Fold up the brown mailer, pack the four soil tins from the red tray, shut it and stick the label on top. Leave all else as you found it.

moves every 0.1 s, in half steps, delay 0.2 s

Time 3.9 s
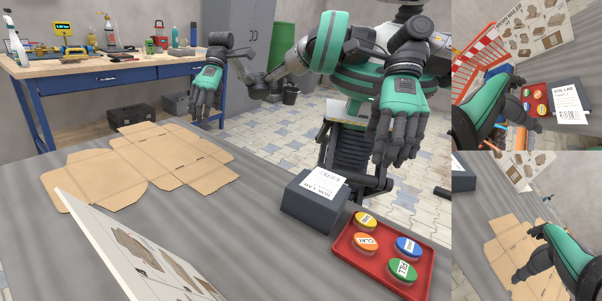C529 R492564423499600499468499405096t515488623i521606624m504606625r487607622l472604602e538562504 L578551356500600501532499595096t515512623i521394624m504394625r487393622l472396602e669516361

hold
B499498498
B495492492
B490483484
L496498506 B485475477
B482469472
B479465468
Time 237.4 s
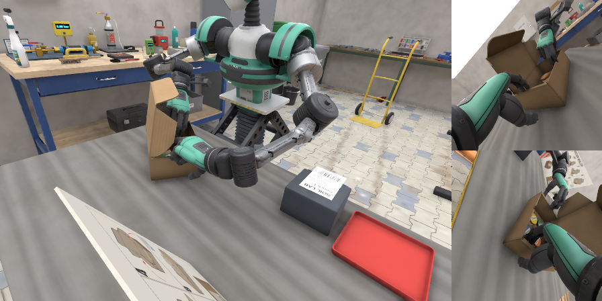C529 R462589443475597492531500405031t515524624i524570625m506570625r490541566l479539560e422557540 L477587383455580539558559444060t516490624i524415625m507414625r490460566l478461560e566556407

Rt500505500i500496500m500496500
Rm500495500
Rt500505500i500495500m500495500
Rt500505500i500495500m500495500
Ri500495500m500495500 Lm498527495
Rt499504500i500495500m500495500
Rt499504500i500495500m500495500
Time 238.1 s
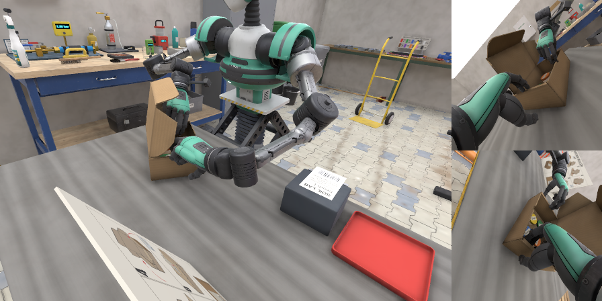C529 R462589443475597492531500405019t516530625i524564625m506564625r490541566l479539560e422557540 L477587383455580539558559444060t516490624i524415625m507414625r490460566l478461560e566556407

Rt500505500i500495500m500495500
Rt500505500i500495500m500495500
Rt500503499i500498499m500498499
Rt502516494i498493497m499493496r500500498l500500498
Rt503528487i497487494m499487492r500500497
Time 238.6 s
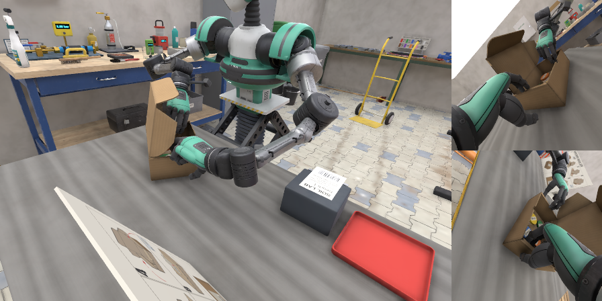C529 R462589443475597491531500405007t515535625i524557626m507557626r490541566l479539560e422557540 L478587383455580539558559444061t516490624i524415625m506414625r490460566l478461560e566556407

Rt504533483i497483493m499484491l500500497
Rr500500497 Lm500528494
R498504494m496484492r500500497l500500498
R500506496r500500497l501500498
Rr500500497l501501498
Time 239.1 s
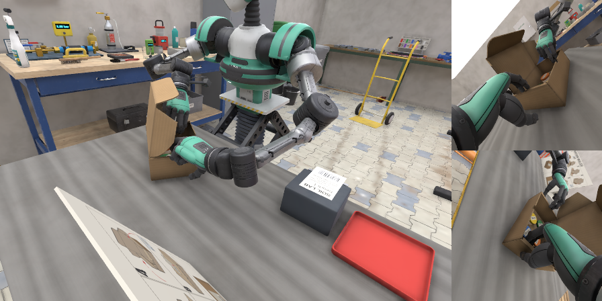C529 R462589443475596491531500405003t516538624i526556625m510556625r490540563l479540556e422557540 L478587383455580539558559444060t516490624i524415625m506414625r490460566l478461560e566556407

Lm499527495
Rm505484492r500501497l500500498
hold
Ri495484493m505484491r499501498l500500498
R494506496 L502530496
R490506494502498500500 L504526498496494488500
R482504494502492500500r500501499l500501499 L504522500498490488500m498527495
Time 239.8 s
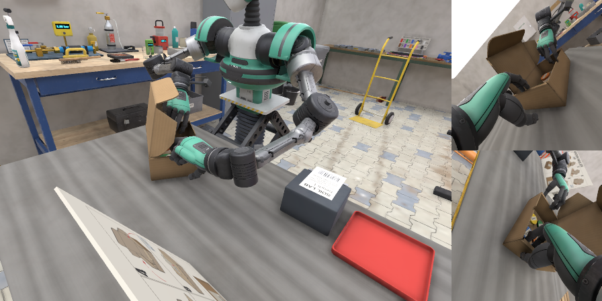C529 R462589443475597491531499405003t515537624i525555625m500555625r490541558l479540552e422557540 L477587383455580539558559444060t516490624i524415625m507414625r490460566l478461560e566556407

R470504491500488500500 L506520500498486490500
R460506489500484500500 L508518500498482492500
R454506487502480500500t503533484i495483492m504483491r500501499 L510520502498476492500
R450506485502476500500 L510520504498474492500
R448506483502474500500m502484491 L510520504500472492500
